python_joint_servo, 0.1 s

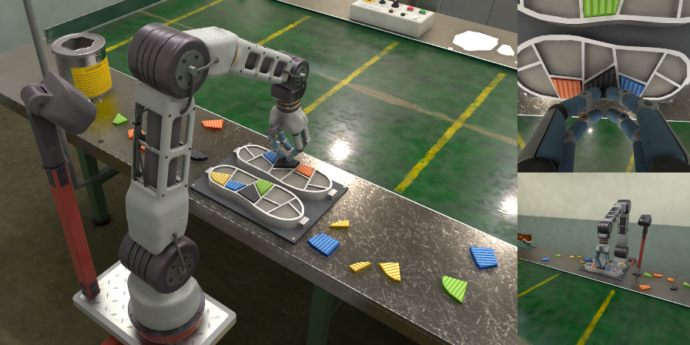R joints 3 5 115 1 52 -98, 776 -17 64, 13 1 -99, -8 100 0, 6, tips 19 -11 146, 18 11 146, -18 11 147, -18 -11 146. Torso joints 205. Camera -170 -614 879, 63 46 -62, 60 -80 2
arm.servo_j([0.047, 0.091, 2.004, 0.022, 0.914, -1.711])
arm.gripper.move(0.006)
arm.move_thumb(0.019, -0.011, 0.146)
arm.move_index(0.018, 0.011, 0.146)
arm.move_middle(-0.018, 0.011, 0.147)
arm.move_ring(-0.018, -0.011, 0.146)
torso.move(0.205)

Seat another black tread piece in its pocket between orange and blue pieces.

arm.servo_j([0.046, 0.100, 2.024, 0.023, 0.887, -1.711])
arm.move_thumb(0.019, -0.011, 0.147)
arm.move_index(0.018, 0.012, 0.147)
arm.move_ring(-0.018, -0.011, 0.147)
